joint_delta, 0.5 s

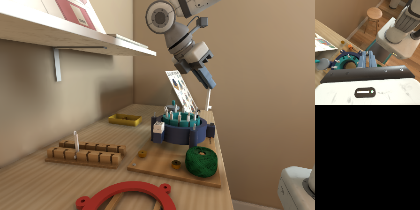R joints -8 12 105 -20 102 -36, 402 -28 1018, -54 -42 -73, -70 71 11, 8. Torso joints 359. Base. Camera 362 482 1060, 36 -91 -22, -93 -37 3

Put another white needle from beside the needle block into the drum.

R466332700190121108492
